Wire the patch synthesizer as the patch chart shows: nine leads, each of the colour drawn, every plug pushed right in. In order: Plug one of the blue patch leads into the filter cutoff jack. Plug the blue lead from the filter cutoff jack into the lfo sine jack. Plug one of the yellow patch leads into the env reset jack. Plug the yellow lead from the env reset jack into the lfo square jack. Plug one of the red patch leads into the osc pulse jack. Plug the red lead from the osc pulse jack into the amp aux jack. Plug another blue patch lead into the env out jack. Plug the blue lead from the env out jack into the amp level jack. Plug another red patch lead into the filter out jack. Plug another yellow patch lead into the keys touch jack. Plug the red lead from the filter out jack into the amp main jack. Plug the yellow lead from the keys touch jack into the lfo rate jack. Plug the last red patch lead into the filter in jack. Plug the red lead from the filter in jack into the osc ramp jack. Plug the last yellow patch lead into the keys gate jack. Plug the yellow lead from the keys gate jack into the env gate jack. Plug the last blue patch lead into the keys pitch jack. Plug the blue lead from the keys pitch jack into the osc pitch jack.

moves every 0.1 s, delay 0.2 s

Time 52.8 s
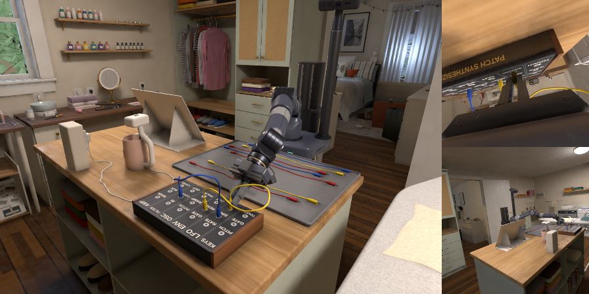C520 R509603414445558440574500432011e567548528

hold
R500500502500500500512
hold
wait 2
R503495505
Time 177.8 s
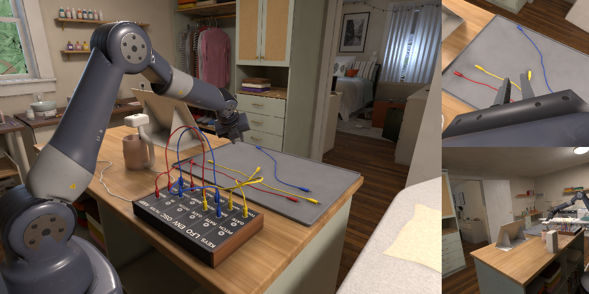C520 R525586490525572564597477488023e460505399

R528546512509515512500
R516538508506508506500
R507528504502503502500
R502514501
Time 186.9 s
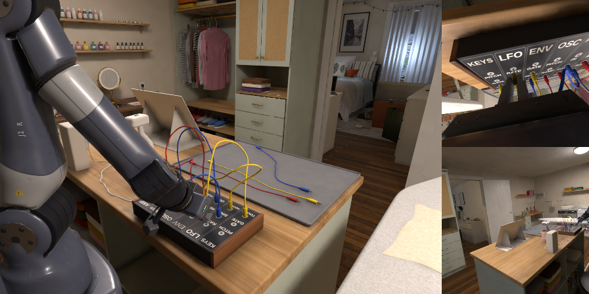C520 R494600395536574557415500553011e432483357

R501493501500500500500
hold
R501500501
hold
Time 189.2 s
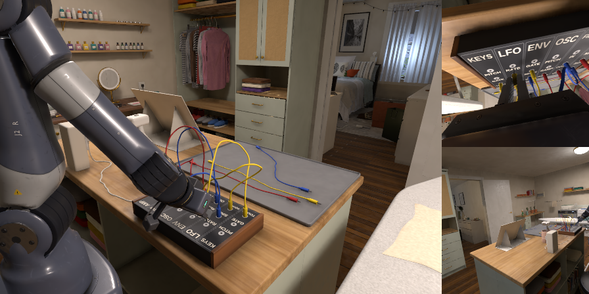C520 R494598395535576556416499553011e428482357

R500505500
R500505500
R500505500
R500506500
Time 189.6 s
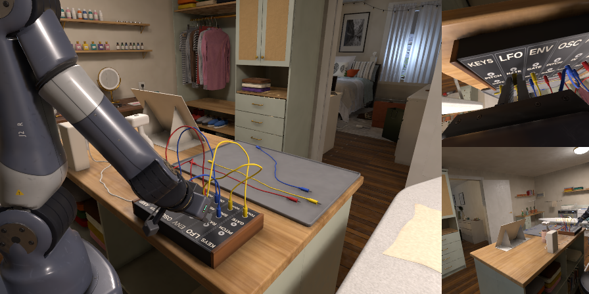C520 R494600394535575556416499553011e431483358

R500506500
R500507500499500501500
R500507500
R500508500
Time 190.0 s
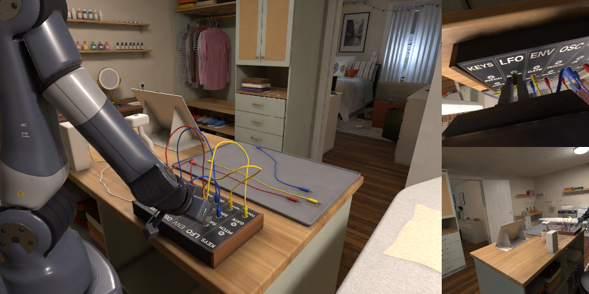C520 R494602394535575557416499553011e434483358

R500509500
hold
hold
R501503500
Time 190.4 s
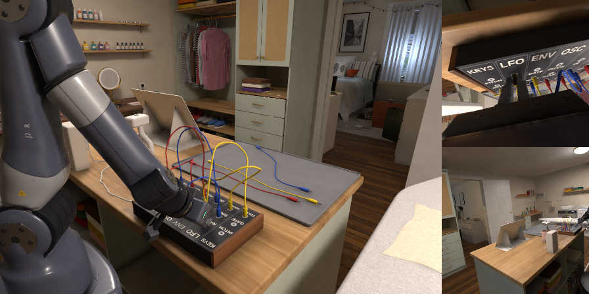C520 R493603394535574557415499553011e436483358

R501501500
hold
hold
hold
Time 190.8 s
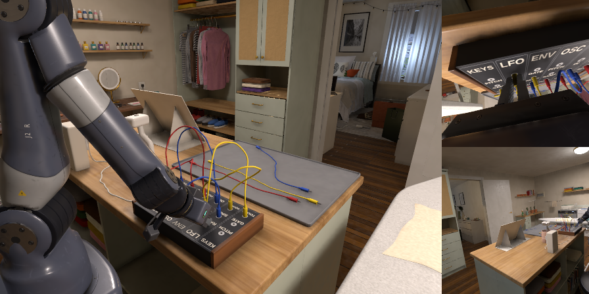C520 R494603395535575556415499553011e435483358

R500500500500500500500
hold
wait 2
R500500500500500500512
hold
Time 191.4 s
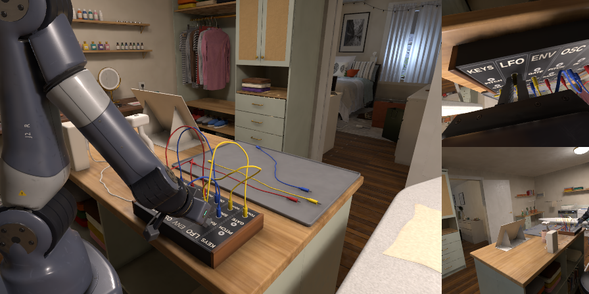C520 R494603395535575556415499553011e435483358

hold
hold
R500499499
R496489492
R490477482
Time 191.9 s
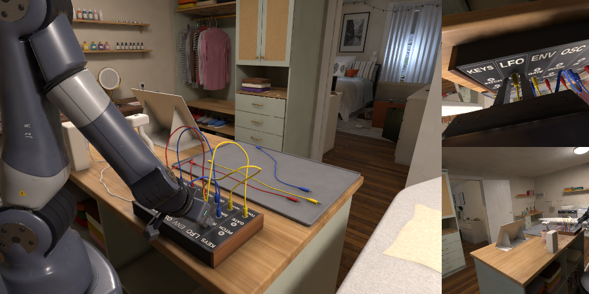C520 R493603395535575556415499553023e435483358

R484466471
R483460462
R488464452499501501500
R496469445499502503500
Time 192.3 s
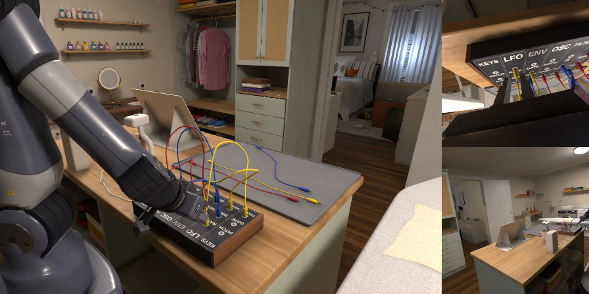C520 R489592385535574557415499553023e412482357

R509471449499506509500
R520471460498510514500
R529469489497511516500
R534468519497511516500
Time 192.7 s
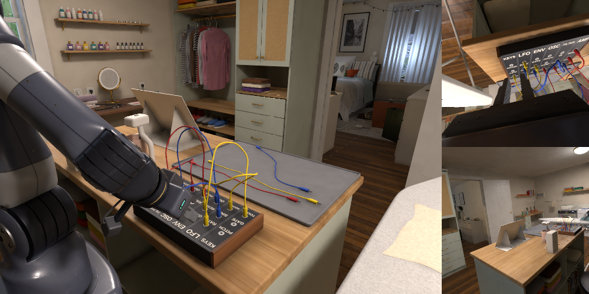C520 R489577364533578554420493559023e408482361

R536467536498510515500
R537467541498510513500
R537467542498510513500
R536467542499510513500
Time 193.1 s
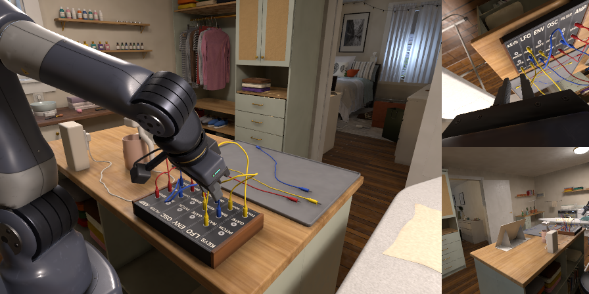C520 R504564372522586546433479572023e415482357

R537467542499510513500
R536468543499510513500
R529474549499511514500
R518482555498512515500
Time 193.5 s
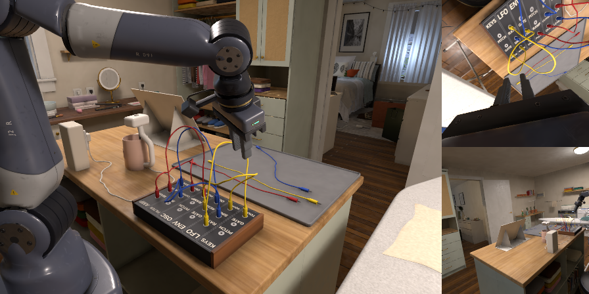C520 R520549390511591540450470581023e433483358

R501496559498512516500
R484510559499512515500
R474518557499511514500
R470520556499510514500
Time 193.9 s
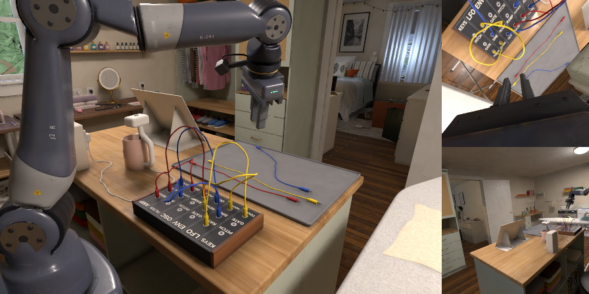C520 R525544414497593536473465590023e447487367

R469521556499510514500
R469522555499511514500
R470522555498511514500
R470521556498510514500
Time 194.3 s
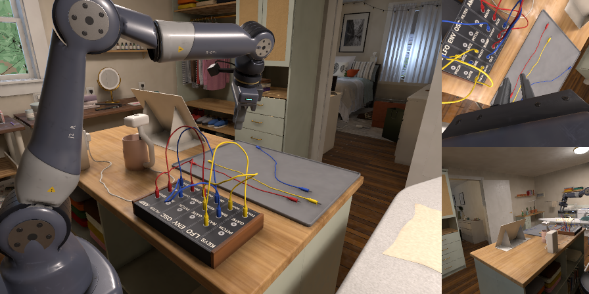C520 R512553439483592535495464593023e450490377

R470521556499510514500
R470521556499511514500
R470522556499511514500
R470522556499510514500
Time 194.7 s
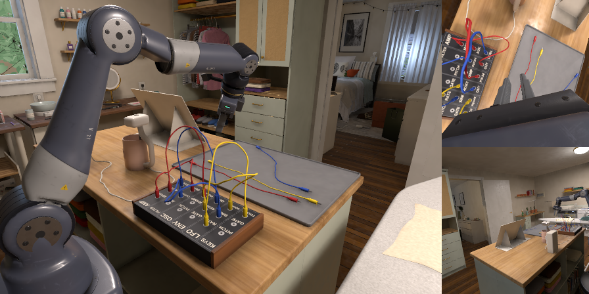C520 R500563464470589535517469593023e454496390

R470521555499510514500
R471521555499511514500
R471522555499511514500
R472524554499511514500
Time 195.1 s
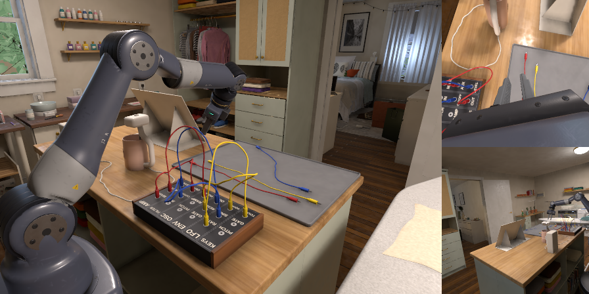C520 R487572488458583538537477590023e457507405

R477534546499512515500
R483545536499512515500
R491552521499511514500
R497554509499509511500
